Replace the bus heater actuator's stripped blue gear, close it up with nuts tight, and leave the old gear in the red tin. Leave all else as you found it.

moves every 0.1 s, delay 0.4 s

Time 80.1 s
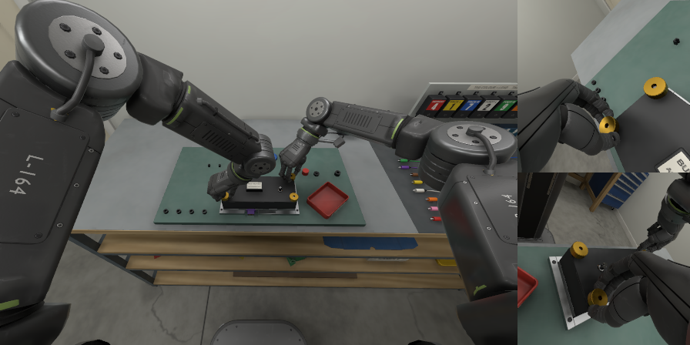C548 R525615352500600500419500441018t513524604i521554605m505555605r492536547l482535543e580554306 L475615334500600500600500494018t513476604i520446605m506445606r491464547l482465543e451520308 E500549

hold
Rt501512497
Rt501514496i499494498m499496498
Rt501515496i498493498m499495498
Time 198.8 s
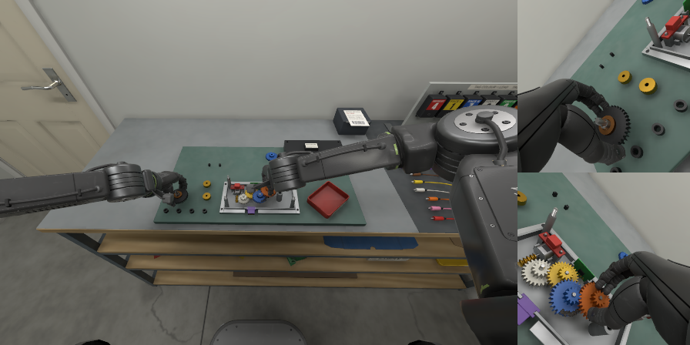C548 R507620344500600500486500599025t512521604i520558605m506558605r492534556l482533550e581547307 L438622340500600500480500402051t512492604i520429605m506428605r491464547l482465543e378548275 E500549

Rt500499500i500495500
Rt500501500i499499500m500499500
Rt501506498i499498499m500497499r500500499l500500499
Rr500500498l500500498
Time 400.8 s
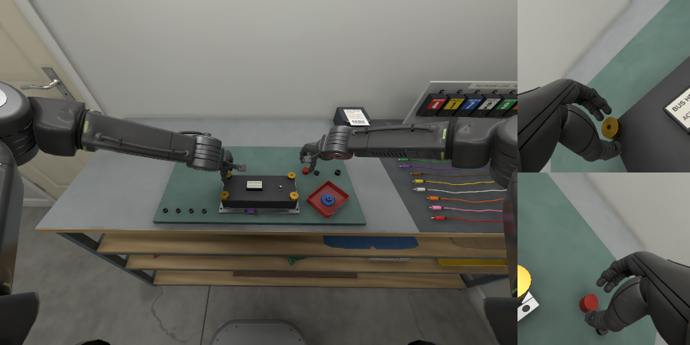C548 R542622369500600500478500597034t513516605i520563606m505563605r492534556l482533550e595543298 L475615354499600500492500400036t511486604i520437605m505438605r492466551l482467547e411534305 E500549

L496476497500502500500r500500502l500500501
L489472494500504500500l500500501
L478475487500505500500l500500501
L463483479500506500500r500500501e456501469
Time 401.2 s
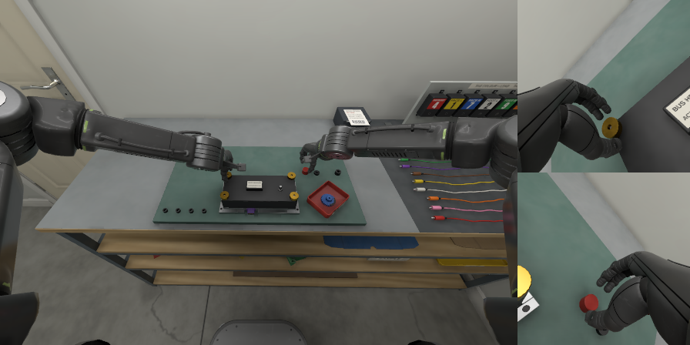C548 R542622369500600500478500597034t513516605i520563606m505563605r492534556l482533550e595543298 L475614354499600500492500400034t512484604i520437605m505437605r492466553l482467548e411534305 E500549

L453491474500506499500l501500501e447512461
L450497472500506499500e446521456
L456499475500505500500e457518460
L466500481500504500500
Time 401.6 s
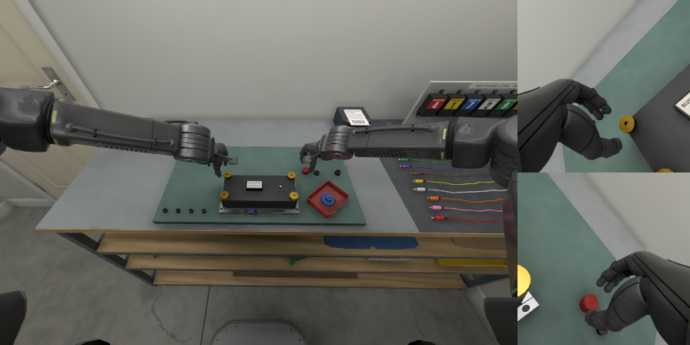C548 R542622369499600500478500597034t513516605i520563606m505563605r492534556l482533550e595543298 L470606352499600500488500401034t512484604i520438605m505437605r492466555l482467549e406530301 E500549

L479500488
R501500499 L490500493
L496500497499501501500
hold
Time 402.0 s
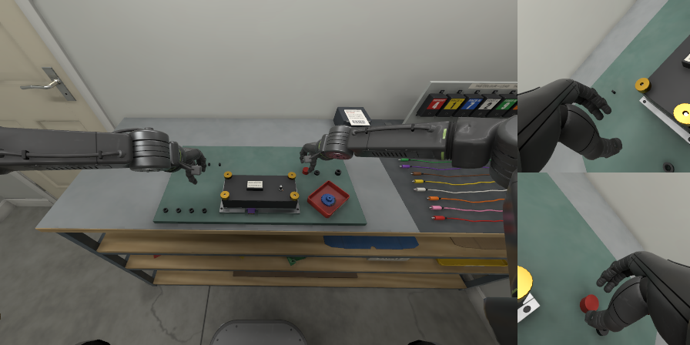C548 R542622369500600500478500597034t513516605i520563606m505563605r492534556l482533550e595543298 L455604344500600501481501402034t512484604i520438605m505437605r492466556l482467550e389535288 E500549

L500499499
L501499499500500500500
hold
hold
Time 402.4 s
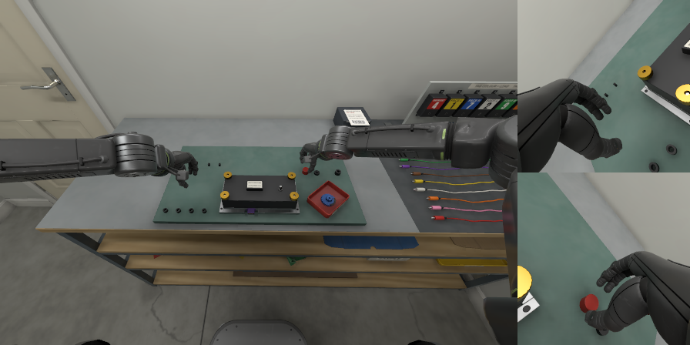C548 R542622369500600500478500597034t513516605i520563606m505563605r492534556l482533550e595543298 L451605342500600500480500402034t512484604i520438605m505437605r492466556l482467550e383537282 E500549

hold
R501499498 L501499499
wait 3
R501508501
R501516502
R501521502
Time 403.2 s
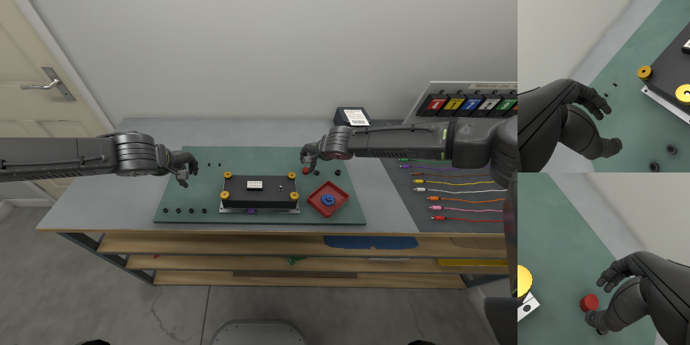C548 R542622368500600500478500597034t513516605i520563606m505563605r492534556l482533550e595543298 L451604342500600500479500402034t512484604i520438605m505437605r492466556l482467550e384536282 E500549

R500519501
R500512499
hold
hold
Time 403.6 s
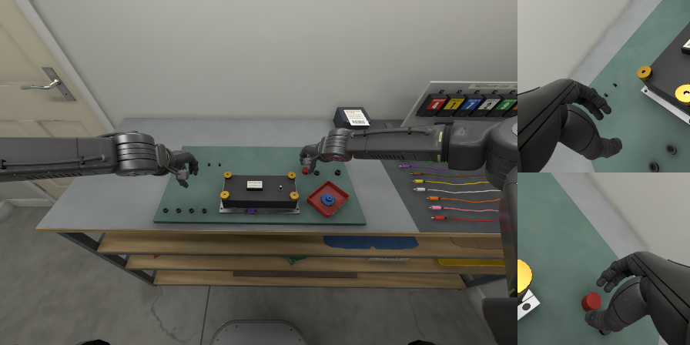C548 R542626369500600500478500597034t513516605i520563606m505563605r492534556l482533550e594546299 L451604342500600500479500402034t512484604i520438605m505437605r492466556l482467550e384536282 E500549

Rt500503500i500497500m500498500
Rt500505500i500495500m500496500
Rt500505500i500494500m500496500
Rt500505500i500494500m500496500
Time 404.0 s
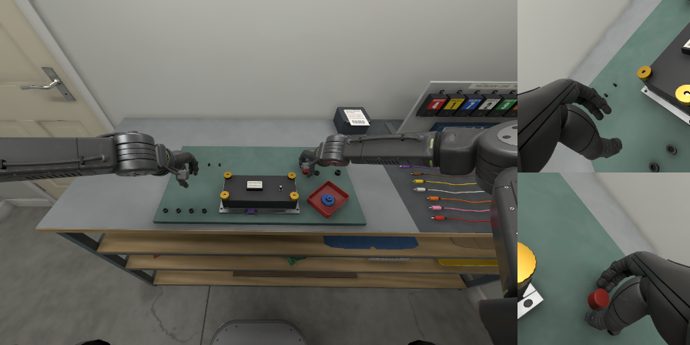C548 R542629369500600500478500597034t513516605i520563606m505563605r492534556l482533550e594548299 L451604342500600500479500402034t512484604i520438605m505437605r492466556l482467550e384536282 E500549

Rt500504500i500494500m500496500
Rt500504500i500494500m500496500
Rt500502500m500496500
Rt500499499i500499499m500496500
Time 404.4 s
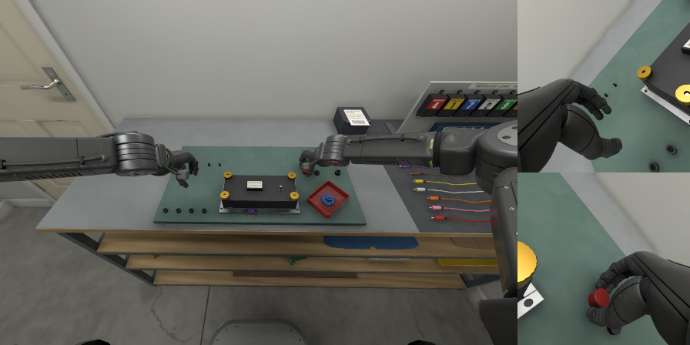C548 R542629369500600500478500597024t513521605i520557606m505559605r492534556l482533550e594548299 L451604342500600500479500402034t512484604i520438605m505437605r492466556l482467550e384536282 E500549

Ri500500499m500495500
Rt500506499i500496499m500499500
Rt501515497i499492498m500497498r500501498l500500498
Rr500500497l501500498
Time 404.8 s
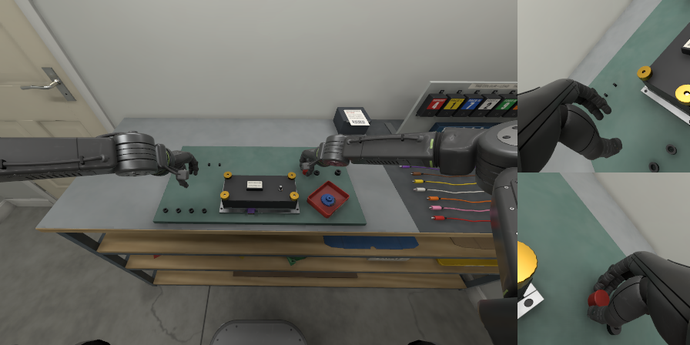C548 R542629369500600500478500597019t513522605i520553606m505555605r492534556l482533550e594548299 L451604342500600500479500402034t512484604i520438605m505437605r492466556l482467550e384536282 E500549

Rt501515496i499492498m500495497
Rt502515495m500493497r500500498l501500498
Ri498491497r500500498
Rr500500498l500500498
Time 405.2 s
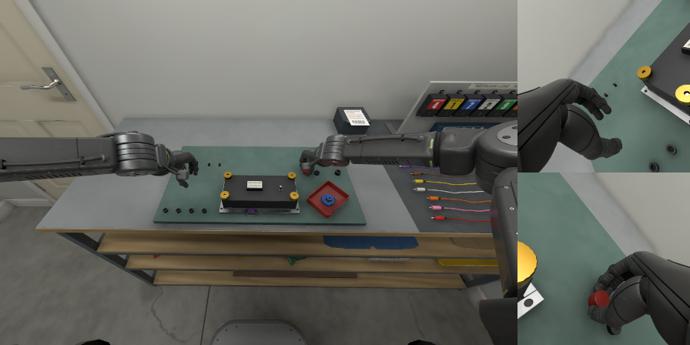C548 R542629369500600500478500597017t513524604i520552605m505554605r492534555l482533549e594548299 L451604342500600500479500402034t512484604i520438605m505437605r492466556l482467550e384536282 E500549

Rt502515496m500492497r500500498l500500498
Rr500500498
Rt502516495r500500498l500500498
R500493499500498500500t502517494i499491497r500500498
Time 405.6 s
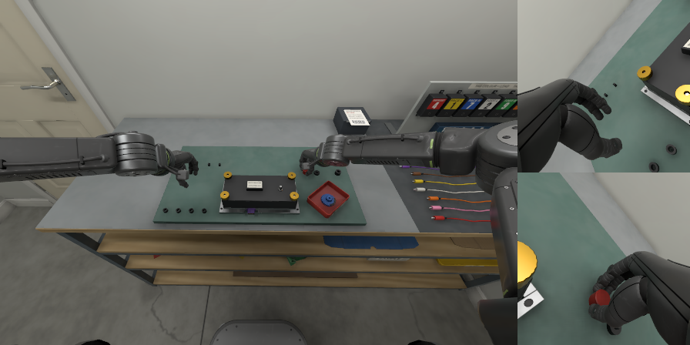C548 R542629369500600500478500597015t513525604i520551605m505554605r492534552l483533547e594548299 L451604342500600500479500402034t512484604i520438605m505437605r492466556l482467550e384536282 E500549

R500482499500495500500t502518494r500501498l500501498e505493496
R500467499500488500500m500492497e509487493
R500452498500478500500e511477490
R496447494500471500500t502518494i497490496m500491496r500501499l500501499
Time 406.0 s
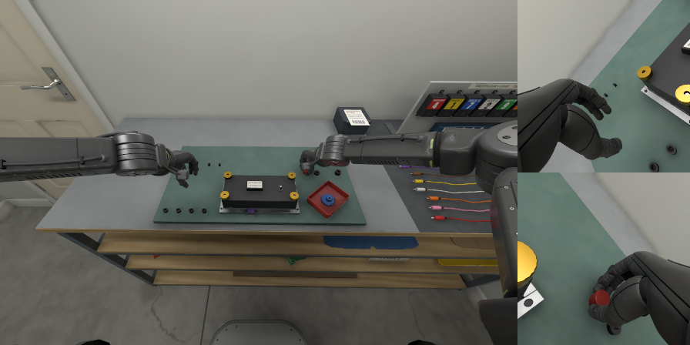C548 R542629369500600500478500597015t513524604i520551605m505554605r492533550l482533545e594548299 L451604342500600500479500402034t512484604i520438605m505437605r492466556l482467550e384536282 E500549

R489451487500467501500t502520493m500490496
R478463475500465501500
R467478462500463501500r499501499
R458489451500462500500
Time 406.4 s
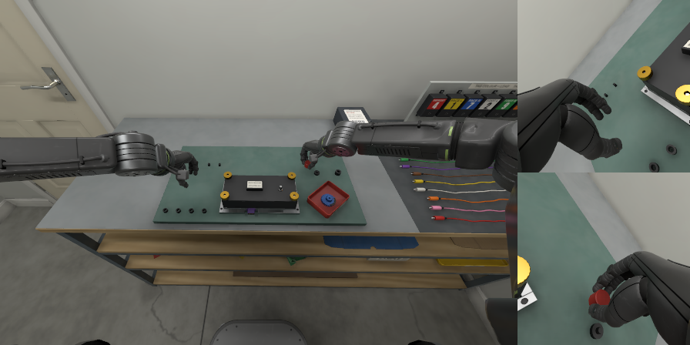C548 R542618369500600499462501592015t513525604i521551605m505554605r492534548l482534543e597544297 L451604342500600500479500402034t512484604i520438605m505437605r492466556l482467550e384536282 E500549

R453496445500461500500e499506502
R455499447500463500500e494507506
R460500453500468501500e491506508
R470504464499474501500e493510507
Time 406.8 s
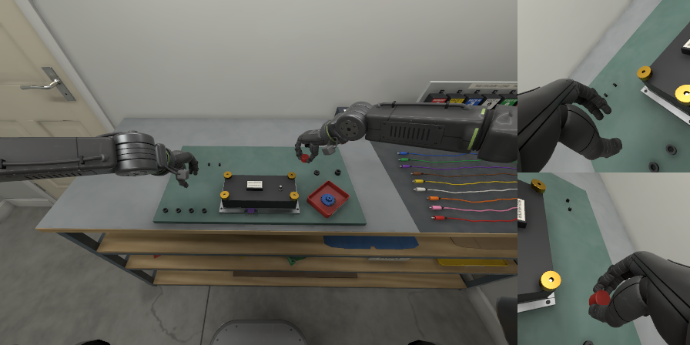C548 R532606359500600500425500566015t512525604i520550605m505554605r491536547l482535543e600539293 L451604342500600500479500402034t512484604i520438605m505437605r492466556l482467550e384536282 E500549

R481509476499480500500
R490511486499486500500
hold
hold
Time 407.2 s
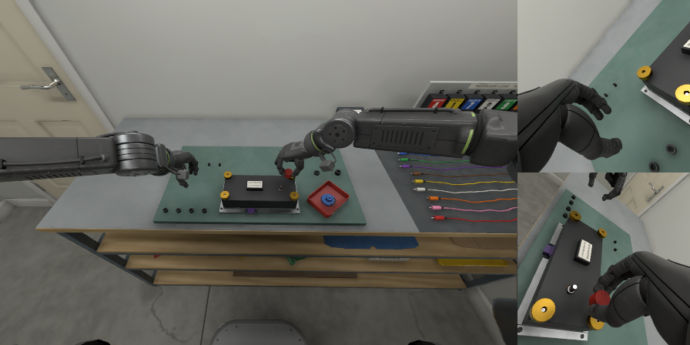C548 R519606344500600501406500533015t512525604i520550605m505554605r491536547l482535543e599541295 L451604342500600500479500402034t512484604i520438605m505437605r492466556l482467550e384536282 E500549

hold
hold
R500500499
R500502498
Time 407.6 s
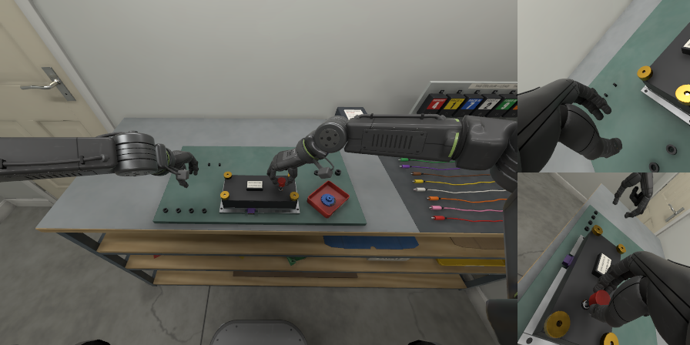C548 R516609340500600500402500521015t512525604i520550605m505554605r491536547l482535543e597544296 L451604342500600500479500402034t512484604i520438605m505437605r492466556l482467550e384536282 E500549

R500504497
R500505497t504520493
R500505498
R500505498
R500505499
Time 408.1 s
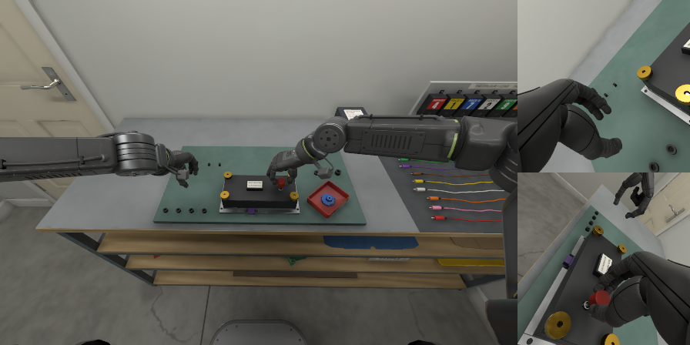C548 R516609340500600500402500521015t512525604i520550605m505554605r491536547l482535543e597544297 L451604342500600500479500402034t512484604i520438605m505437605r492466556l482467550e384536282 E500549

R500505499
R501505499
R501506499
R501505499
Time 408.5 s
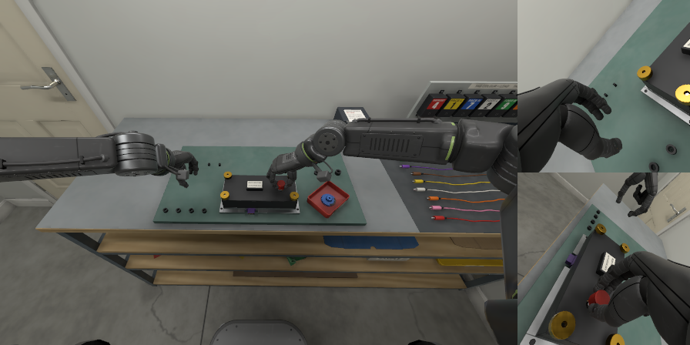C548 R516611340500600500402500521015t514525604i520551605m505554605r491536547l482535543e597545297 L451604342500600500479500402034t512484604i520438605m505437605r492466556l482467550e384536282 E500549

R500504499t501520493
hold
hold
hold
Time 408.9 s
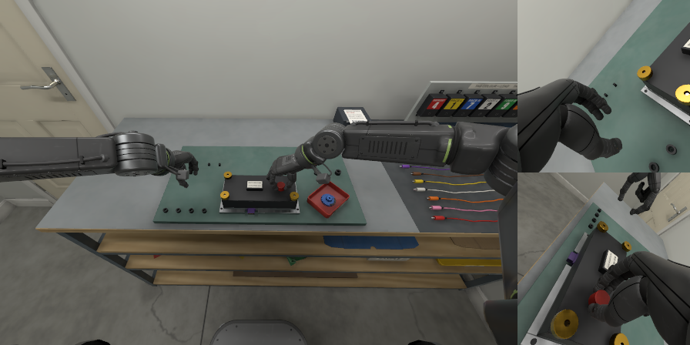C548 R516614340500600500402500521015t514525604i520551605m505554605r491536547l482535543e597547297 L451604342500600500479500402034t512484604i520438605m505437605r492466556l482467550e384536282 E500549

Rt501510497i499495498m500495498
Rt501500500i500500501m500499500
Rt500499500i500501500m500501500
Rt500499500i500502500m500502500
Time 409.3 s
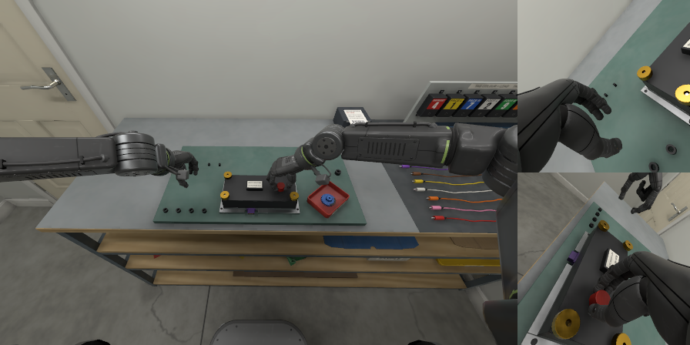C548 R516614340500600500402500521015t513524604i520551605m505554605r491536547l482535543e597547297 L451604342500600500479500402034t512484604i520438605m505437605r492466556l482467550e384536282 E500549

Rt500499500m500502500
Rt500498500i500503500m500503500
Rt500497500i500503500
Rt500498500m500501500
Rt500499500i500503500r500498502l500499501
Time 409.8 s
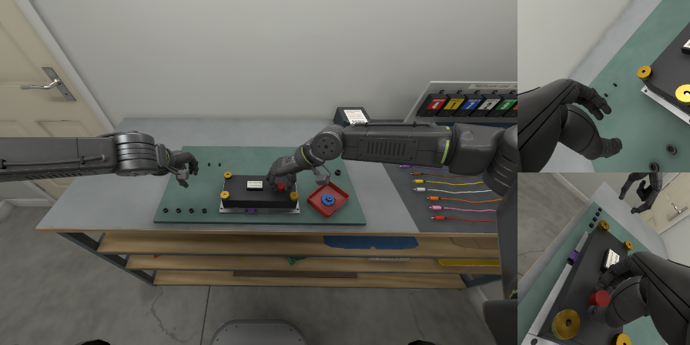C548 R516614340500600500402500521020t513522604i520553605m505556605r491536547l482535543e597547297 L451604342500600500479500402034t512484604i520438605m505437605r492466556l482467550e384536282 E500549

Rt500501500r500498505l500498505
Ri500502500r500499504l500499504
Rr500500506l501498503
R501496499l501499503
R501490499500499500500r500500504
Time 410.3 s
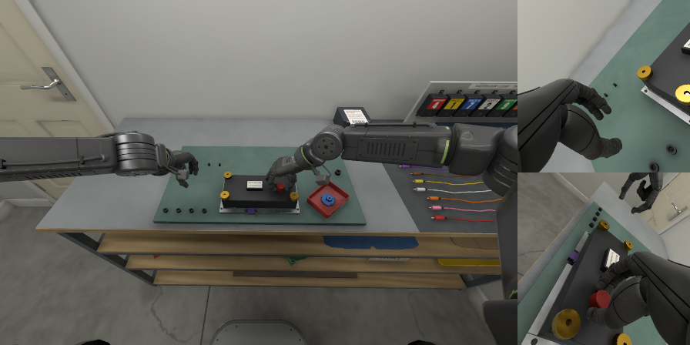C548 R516614340500600500402500521024t513520604i520556605m505558605r491535547l482535543e597547297 L451604342500600500479500402034t512484604i520438605m505437605r492466556l482467550e384536282 E500549

R500486499
R498486500l500500501
R498489500
hold
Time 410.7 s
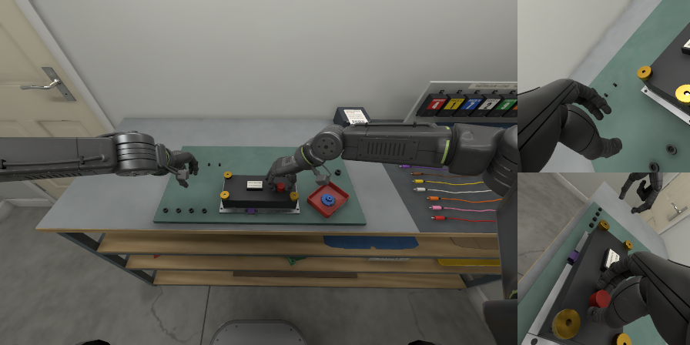C548 R516614340500600500402500521024t513521604i520558605m505558605r491534553l482532547e597547297 L451604342500600500479500402034t512484604i520438605m505437605r492466556l482467550e384536282 E500549

hold
hold
Rt500505500i500495500m500496500
hold
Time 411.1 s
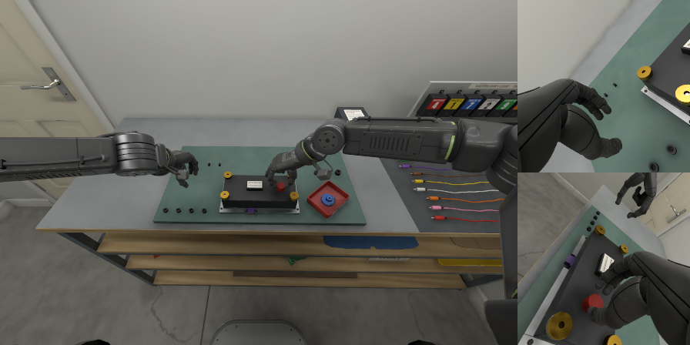C548 R515610340500600500402500520024t513521604i520558605m505558605r491534555l482532549e597545297 L451604342500600500479500402034t512484604i520438605m505437605r492466556l482467550e384536282 E500549

Rt500505500i500495500m500496500
Rt500504500i500495500m500496500
Rt499504500i500495500m500496500
Rt499504500i500495500m500496500
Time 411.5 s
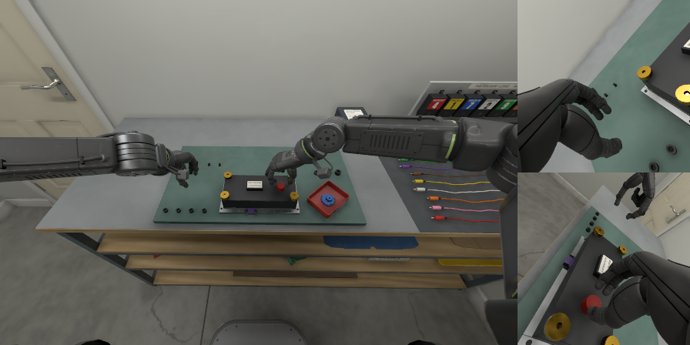C548 R515609340500600500402500520020t513523605i520556605m505556605r491534555l482532550e597545297 L451604342500600500479500402034t512484604i520438605m505437605r492466556l482467550e384536282 E500549

Rt500504500i500495500m500496500
Rt500505500i500495500m500496500
Rt500505500i500494500m500495500
Rt500505500m500495500
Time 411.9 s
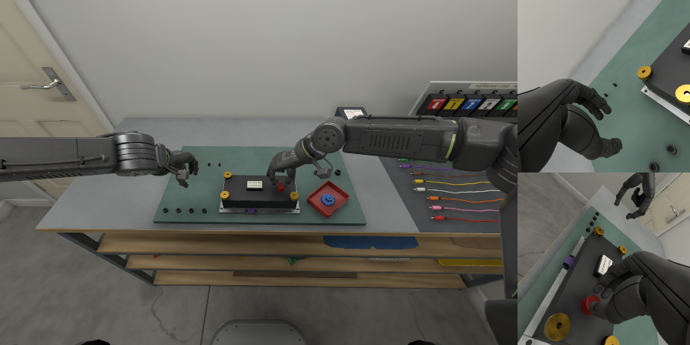C548 R515609340500600500402500520010t513528605i520550605m505551605r491534555l482532550e597545297 L451604342500600500479500402034t512484604i520438605m505437605r492466556l482467550e384536282 E500549

R500500499t500504500m500495500
R500502499t500504499i499497499m500498500l501501500
R500505499t501511496i498494498m499496498r500500498l501501499
R500506499t501509497i499496498l501500498
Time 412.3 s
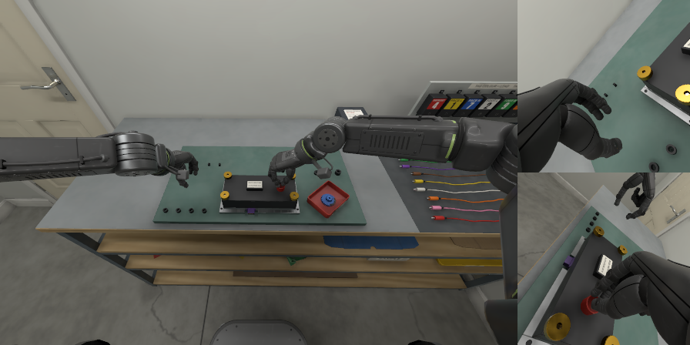C548 R515609340500600500402500520000t513533605i520544606m505546605r491534555l482532550e597545297 L451604342500600500479500402034t512484604i520438605m505437605r492466556l482467550e384536282 E500549

R500506499t501504499i499498499m500498499r500500497l500500498
R500508499t501510496i499495498m500496498l500500498e497500502
R501510499t502516493i498493497m500493496r500500498e499502501
R501512499500500500500t502518493i498493497r500500498l501501498
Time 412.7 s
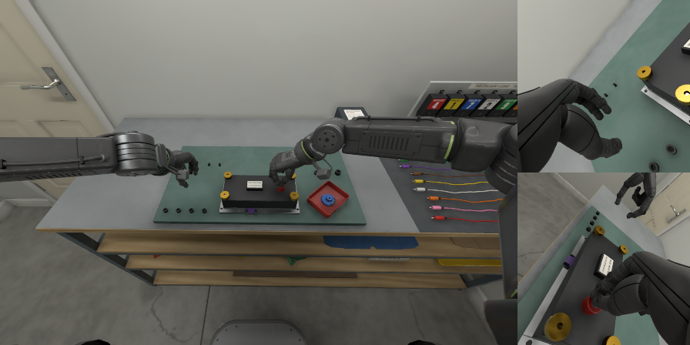C548 R515610340500600500402500520000t512536604i520541605m505543605r491534554l482533549e597546297 L451604342500600500479500402034t512484604i520438605m505437605r492466556l482467550e384536282 E500549

R501513500t503519492i497493497m499492496r500500498
Rt502517493i498495497m499494497r500500498l500501498
R500512500t502514494m499494497r500501498
Rt502515494
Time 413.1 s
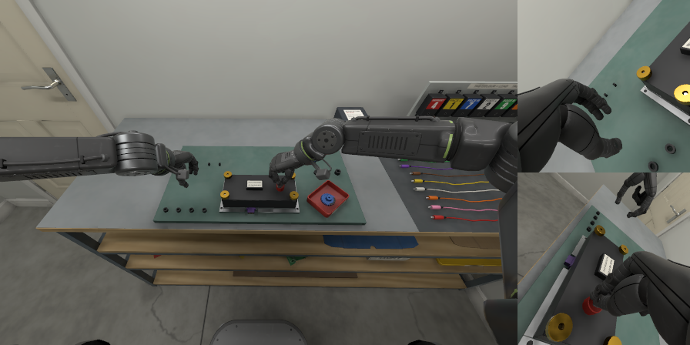C548 R515611341500600500402500520000t512537604i520539604m506542604r491534552l482533547e596545298 L451604342500600500479500402034t512484604i520438605m505437605r492466556l482467550e384537283 E500549

Rt502513494i498495498
Rt502512495i498496498m499495498r500501499
R500511500
R500508500t502514495i498495498
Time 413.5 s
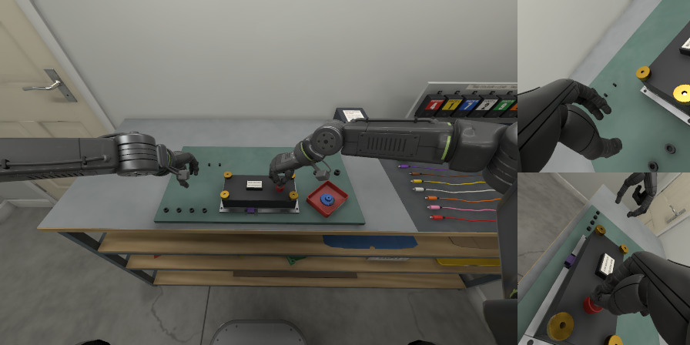C548 R515611342500600500402500520000t512538604i520539604m505542604r492534550l482534545e596546299 L451605343500600500479500402034t512484604i520438605m505437605r492466556l482467550e384537284 E500549

R500504500t502513495i498496498r500501499l500501499
R500501500t502510496i499497498m500496498
R500499500t502508497i499498499m500497499r500500499
R500498499t501502499i500503501m501502500r500499501l500500501
Rt501490501i502513502m501512501r500497503l501498503
Rt501482500i501516500m501518500r500498506l501497504
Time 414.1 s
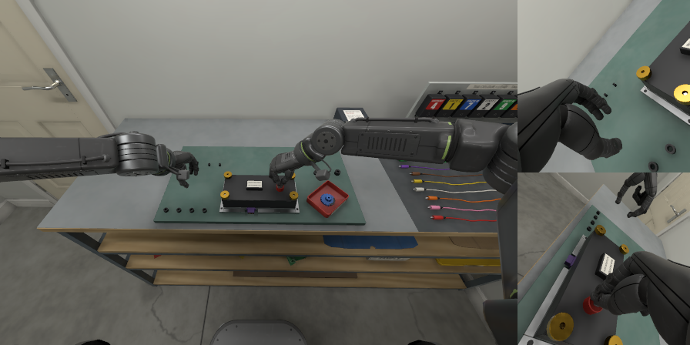C548 R515611341500600500402500520000t512538604i519540605m505542605r492536548l482535544e596546298 L451605342500600500479500402034t512484604i520438605m505437605r492466556l482467550e384537284 E500549

Rt501482500i502518500m500516500r500499504l500498505
Rt500488500i500513498
Rr500500502
hold
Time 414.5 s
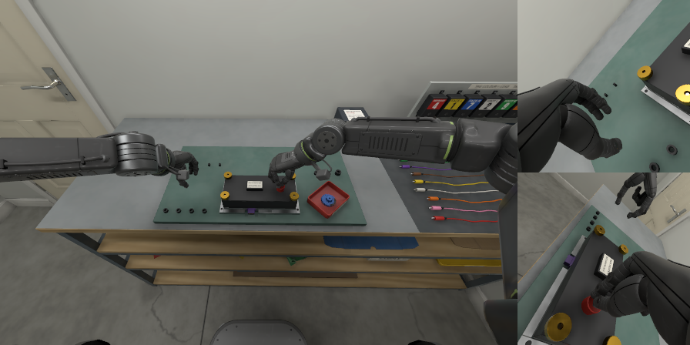C548 R515611340500600500402500520001t512533604i520545606m505549605r492534550l482534545e597545297 L451605342500600500479500402034t512484604i520438605m505437605r492466556l482467550e384536282 E500549

Rl501500501
Rr500500501
R501500499
R502504499
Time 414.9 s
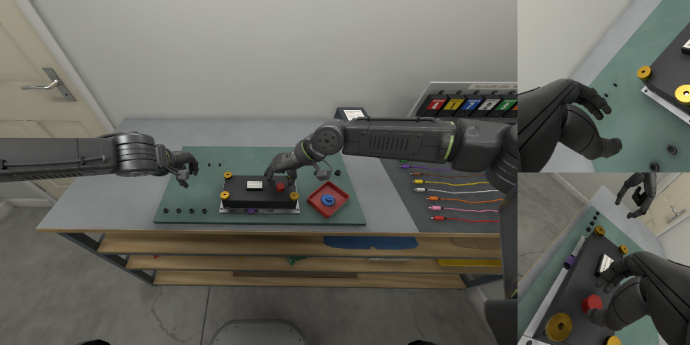C548 R515610340500600500402500520031t513518605i520561605m505561605r492533554l482532550e597545297 L451605342500600500479500402034t512484604i520438605m505437605r492466556l482467550e384536282 E500549

R502508498
R502511498
R501511499
R501507499
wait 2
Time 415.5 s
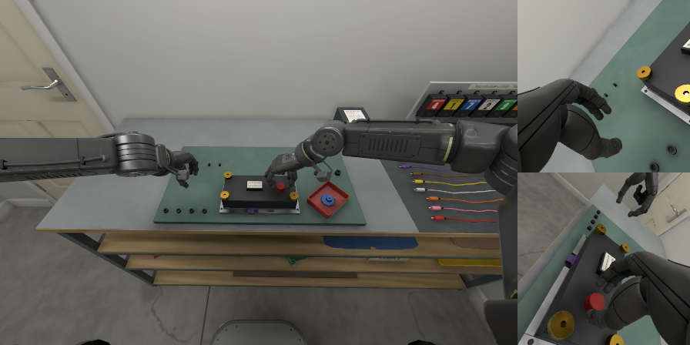C548 R516612340500600500402500520031t513518605i520561605m505561605r492533555l482532550e597546297 L451605342500600500479500402034t512484604i520438605m505437605r492466556l482467550e384536282 E500549

Rt500503500i500498500m500498500
Rt500506500i500495500m500495500
R500500499
Rt500505500i500495500m500495500
Rt500504500i500495500m500495500
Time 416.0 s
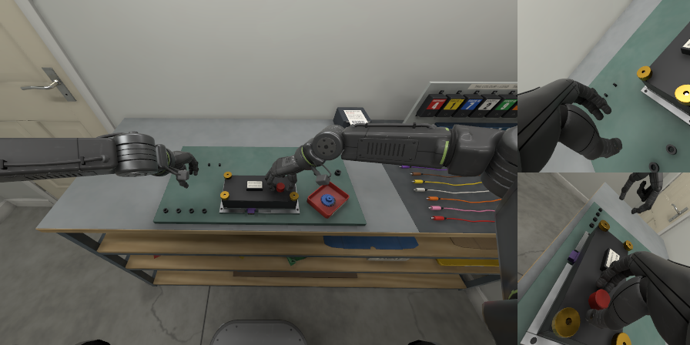C548 R516615340500600500402500520031t513518605i520561605m505561605r492533555l482532550e597548297 L451605342500600500479500402034t512484604i520438605m505437605r492466556l482467550e384537282 E500549

Rt500499500i500495500m500495500
Ri500495500m500501500
Ri500495500
hold
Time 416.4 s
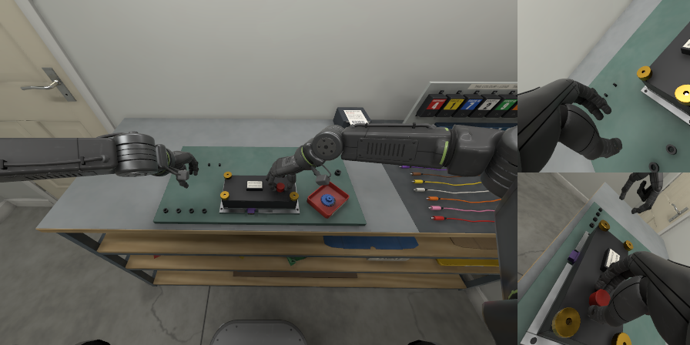C548 R516615340500600500402500520020t513523605i520556605m505556605r492533555l482532550e597548297 L451605342500600500479500402034t512484604i520438605m505437605r492466556l482467550e384537282 E500549

Rt500507498i499498499m500496499l500500499
Rt500508498r500500498l500500498
hold
Rr500500497l500500498
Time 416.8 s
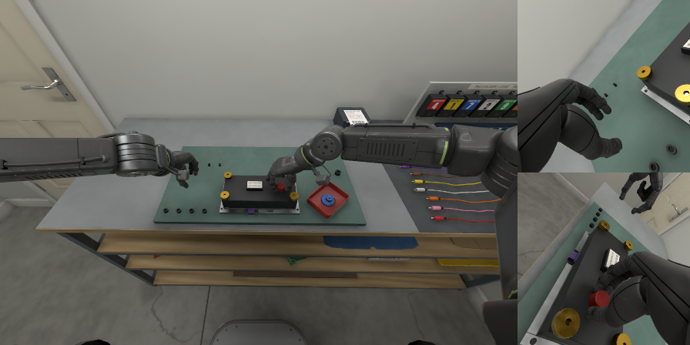C548 R516615340500600500402500520020t513521605i521551606m505556605r492533555l482532550e597548297 L451605342500600500479500402034t512484604i520438605m505437605r492466556l482467550e384537283 E500549

Ri499497499m500496499l500500498
Rt501507499r500500498
Rr500501498l501501498
hold
hold
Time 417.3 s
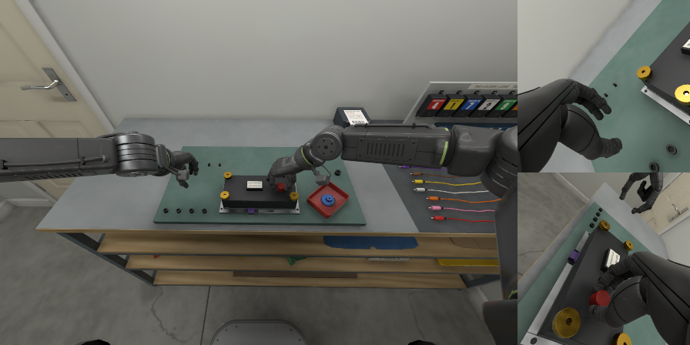C548 R516615340500600500402500520017t513523604i520551605m505555605r492533552l482533547e597548297 L451605342500600500479500402034t512484604i520438605m505437605r492466556l482467550e384537283 E500549

R501498499
R500497499t500506498r500501499l500501499
R500497499
R500497499
Rt500507498m500495498r499501499
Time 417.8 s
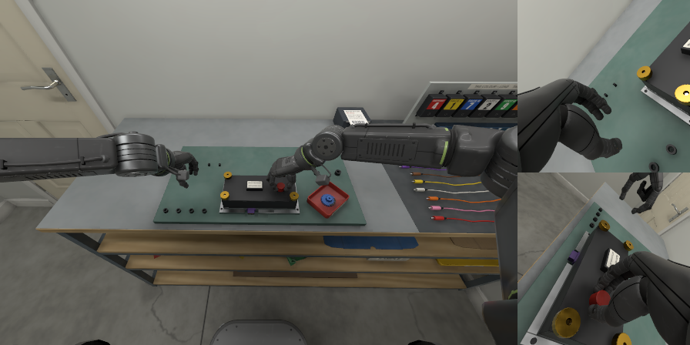C548 R516615340500600500402500520017t513523605i520551605m505555605r492534551l483533546e597548297 L451605342500600500479500402034t512484604i520438605m505437605r492466556l482467550e384537283 E500549

Rt500508498l500500499
Rt500509498i500496499m499494498r500501498
Rl500500499
Rt499509498l500500499
R500499499r500500499
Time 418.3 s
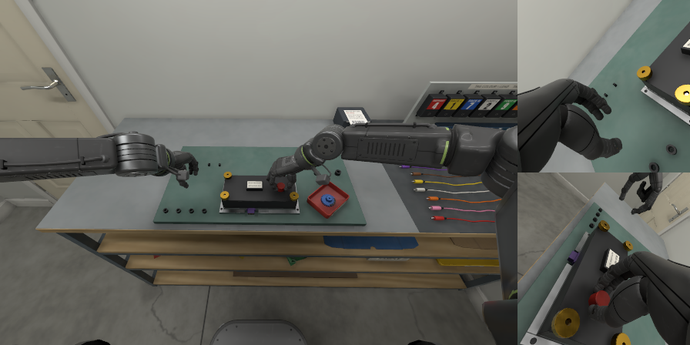C548 R516614340500600500402500520017t513523604i520551605m506555606r491536549l482535544e597548297 L451605342500600500479500402034t512484604i520438605m505437605r492466556l482467550e384536282 E500549

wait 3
Rt499507498i499497499m500495498 L501492499i500499500
Rt500503499i500499499m500498499 L501485499t500503500i500497500m500497500
Rt500499500i500501500m500501500 L500482499
R501497499 L500485499t500503500i500497500
R501489499t500499500i500501500m500501500 L500488499t500504500i500496500m500497500
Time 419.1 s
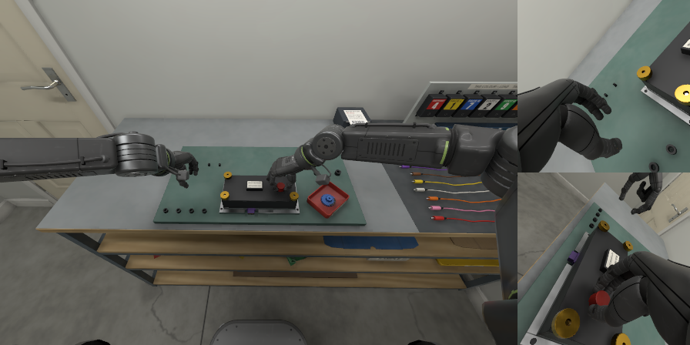C548 R516614340500600500402500520016t513524604i520550605m505555606r492536547l482535543e597548297 L451605342500600500479500402034t512484604i520438605m505437605r492466556l482467550e384537282 E500549

R501479499500502500500 L500489499t500503500i500497500
R501465499500508500500t500498500i500503500m500503500 L500489499t500505500i500496500m500495500
R502456498500515500500t500498500i500505500m500502500r500500501l500500501 L500489499t500502500i500498500m500498500
R508454498500520500500t500493500i500511500m500507499r500499504l500499503e510467487 L500489499t500505500i500495500m500495500
